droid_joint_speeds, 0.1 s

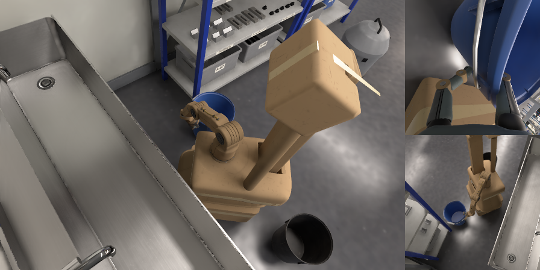R joints 53 108 47 -65 41 123, 175 -329 216, -35 -31 -88, -67 -58 47, 5, tips 0 -7 121, 10 9 122, -10 17 121. Torso joints 54. Camera 200 517 1528, -4 -51 -86, -99 -10 10

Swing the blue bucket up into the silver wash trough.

[-0.14, -0.73, 1.16, -0.39, -0.18, 0.77, 1.00, 0.000, 0.000, 0.000, 0.000, 0.000, 0.000, 0.000, 0.000, 0.000, 0.000]
